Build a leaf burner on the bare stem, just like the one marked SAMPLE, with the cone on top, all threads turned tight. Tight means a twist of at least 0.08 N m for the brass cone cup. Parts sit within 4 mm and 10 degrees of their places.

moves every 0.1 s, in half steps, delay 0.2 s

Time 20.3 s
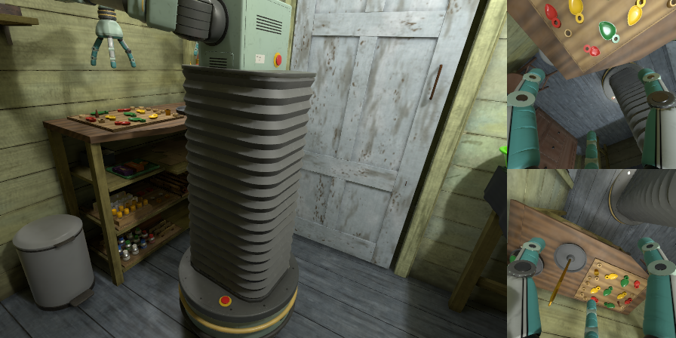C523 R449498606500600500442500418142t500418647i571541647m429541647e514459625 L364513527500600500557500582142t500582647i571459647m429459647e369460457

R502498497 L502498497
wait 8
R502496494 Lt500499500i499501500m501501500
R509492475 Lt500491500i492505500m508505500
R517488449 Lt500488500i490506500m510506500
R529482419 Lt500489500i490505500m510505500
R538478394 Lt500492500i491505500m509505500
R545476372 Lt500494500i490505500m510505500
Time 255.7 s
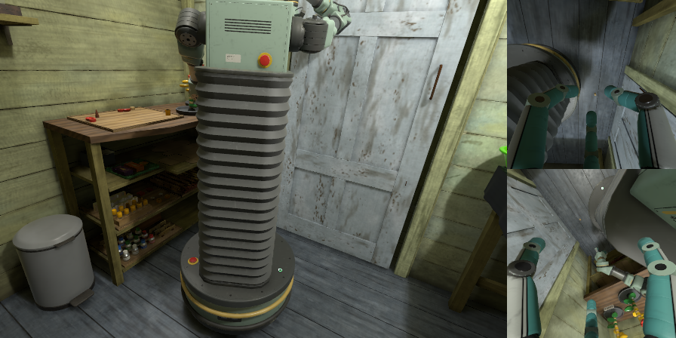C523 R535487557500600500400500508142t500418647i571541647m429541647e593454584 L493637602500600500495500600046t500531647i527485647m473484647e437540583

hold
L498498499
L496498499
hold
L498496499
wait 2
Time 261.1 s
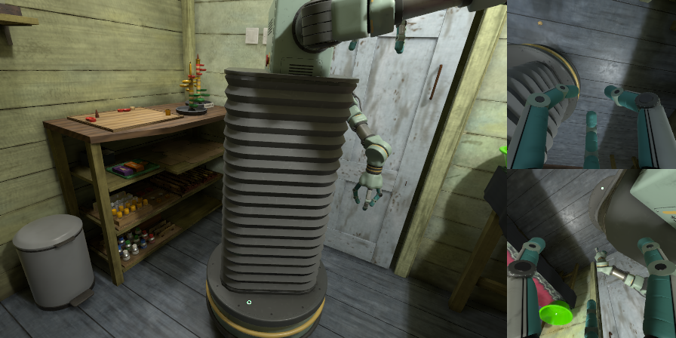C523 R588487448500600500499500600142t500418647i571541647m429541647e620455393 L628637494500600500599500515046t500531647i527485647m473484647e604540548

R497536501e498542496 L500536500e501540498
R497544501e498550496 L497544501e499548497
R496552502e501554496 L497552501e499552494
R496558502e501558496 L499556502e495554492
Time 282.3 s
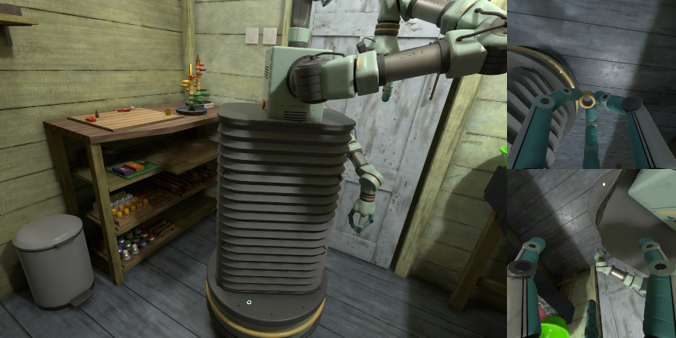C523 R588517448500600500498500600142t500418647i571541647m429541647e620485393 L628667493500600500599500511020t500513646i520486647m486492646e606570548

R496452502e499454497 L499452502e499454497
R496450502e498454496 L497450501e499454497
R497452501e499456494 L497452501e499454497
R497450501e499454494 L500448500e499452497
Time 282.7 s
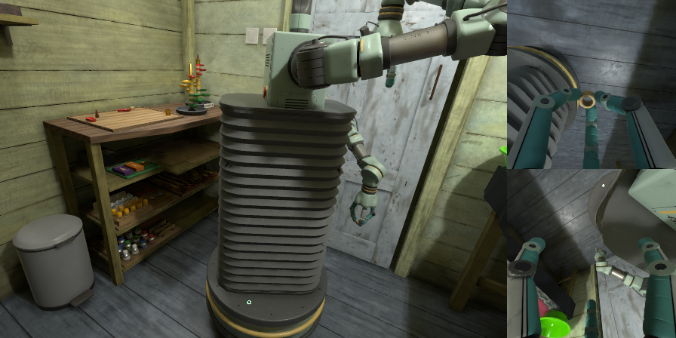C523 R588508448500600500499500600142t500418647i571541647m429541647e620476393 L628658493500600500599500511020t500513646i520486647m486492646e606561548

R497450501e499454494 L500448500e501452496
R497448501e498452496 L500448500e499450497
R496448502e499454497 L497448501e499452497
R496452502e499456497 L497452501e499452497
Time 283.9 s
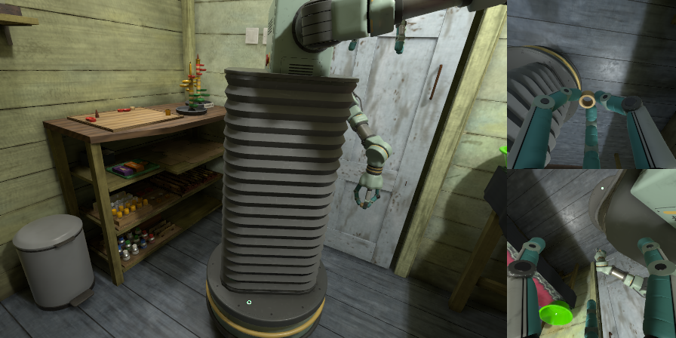C523 R588487448500600500499500600142t500418647i571541647m429541647e620455393 L628637493500600500599500511020t500513646i520486647m486492646e605539547

hold
R496496502
Lt501495498i486510493m509500497 B500501503
B499502510
B499504517
B499505524
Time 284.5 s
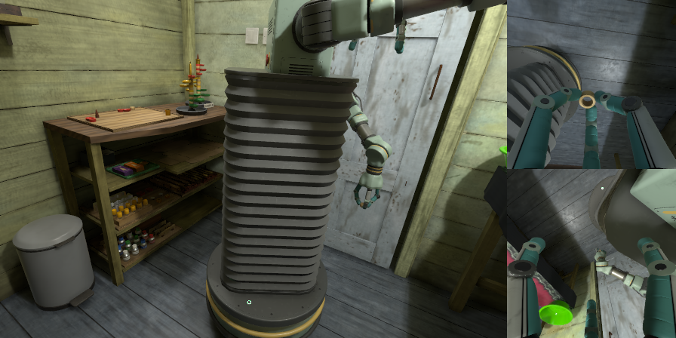C523 R588487448500600500498500600142t500418647i571541647m429541647e620454393 L628637493500600500599500511020t500513646i520486647m486492646e605539548

B498507531
B497508538
B497510544
B497511550
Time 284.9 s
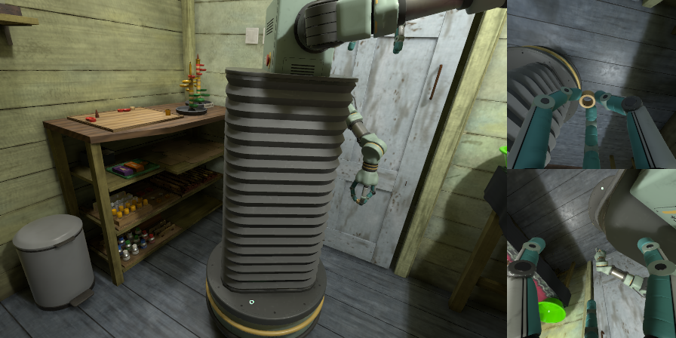C523 R590487455500600500491500600142t500418647i571541647m429541647e626454402 L627637502500600500598500518020t500513646i520487647m486492646e599539555

B496512555
B495513560
B495514565
B495515570
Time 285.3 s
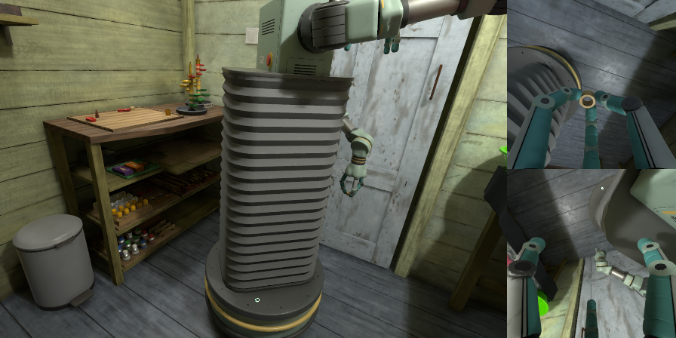C523 R592487469500600500477500597142t500418647i571541647m429541647e635454422 L621637521500600500595500532020t500513646i520487647m486492646e586539569

Lt501494497i485508493 B495516574
B495517577
B494517580
B494517582
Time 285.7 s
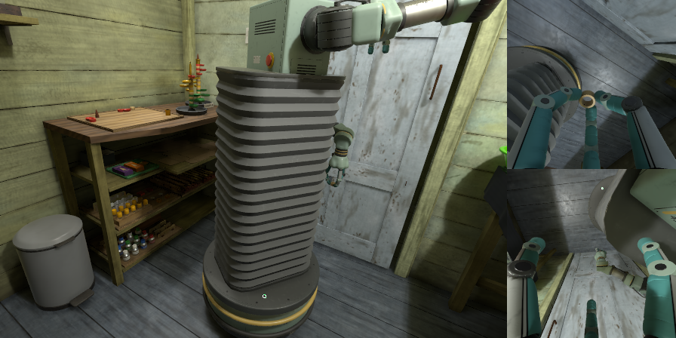C523 R591487489500600500457500590142t500418647i571541647m429541647e642454452 L608637546500600500586500551020t500513646i520487647m486492646e564539586

B494518583
B493518584
B493518584
B494518584
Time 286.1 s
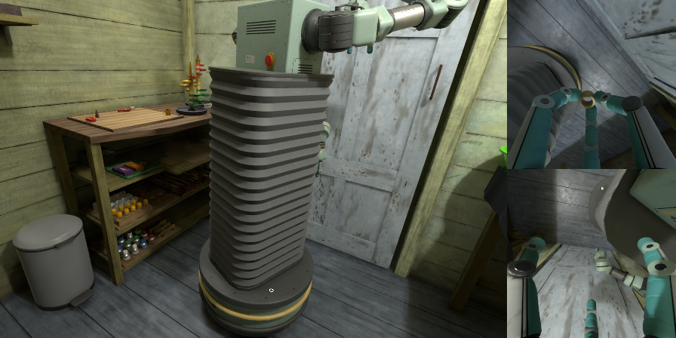C523 R584487511500600500436500577142t500418647i571541647m429541647e643454488 L587637571500600500571500571020t500513646i520486647m486491646e535539599

B494518583
B494518582
B494517580
B494516577
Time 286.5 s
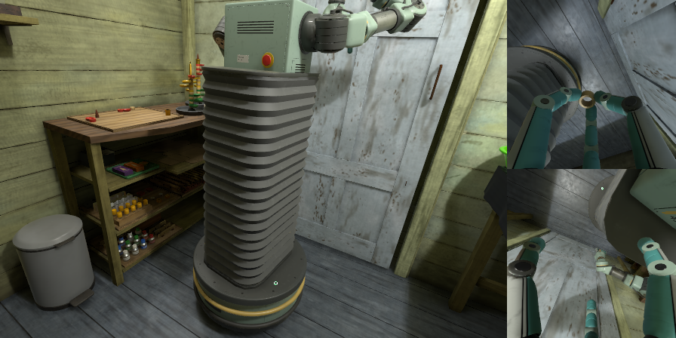C523 R572487532500600500419500558142t500418647i571541647m429541647e635454525 L559637591500600500551500586020t500513646i520486647m486491646e502539604

B494516573
B495515569
B495514566
B496513561
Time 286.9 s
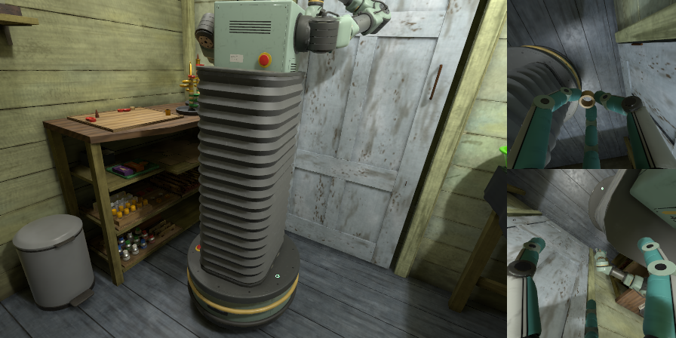C523 R558487546500600500409500540142t500418647i571541647m429541647e619454555 L534637601500600500532500595020t500513646i520486647m486491646e471539602

B496512555
B497511550
B497510544
B498508538
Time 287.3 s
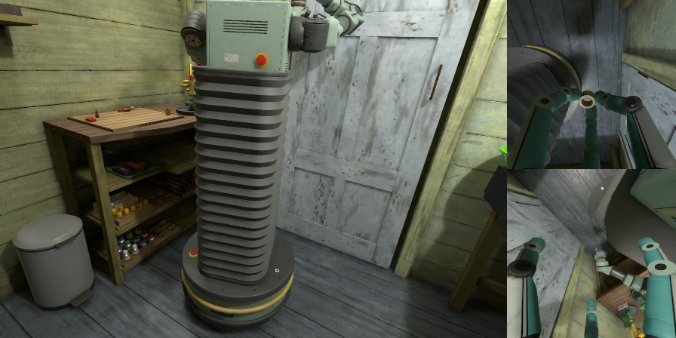C523 R542487557500600500402500522142t500418647i571541647m429541647e602454577 L509637606500600500513500599020t500513646i520486647m486491646e448539595

B498507531
B498505524
B499504517
B500502510
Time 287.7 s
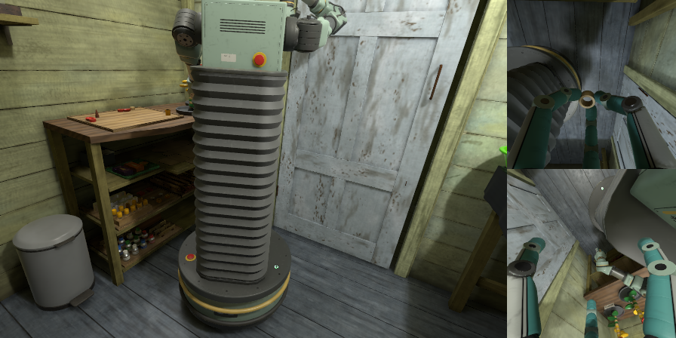C523 R531487562500600500400500509142t500418647i571541647m429541647e589454588 L491637606500600500500500600020t500513646i520486647m486491646e434539588

Lt501495498m510501496
hold
hold
hold
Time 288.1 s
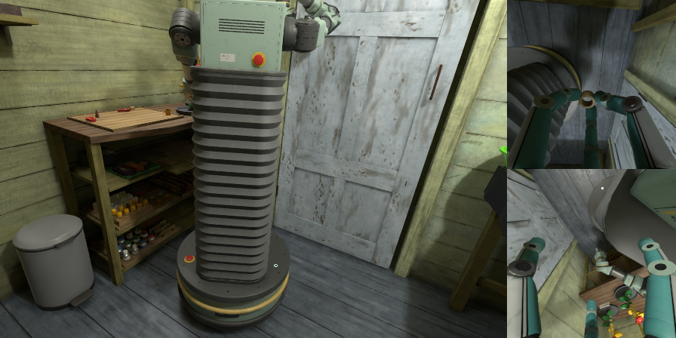C523 R527487563500600500400500505142t500418647i571541647m429541647e585454592 L485637606500600500496500600020t500513646i520486647m486491646e430539586

hold
L498472499
L497444498
L497410498
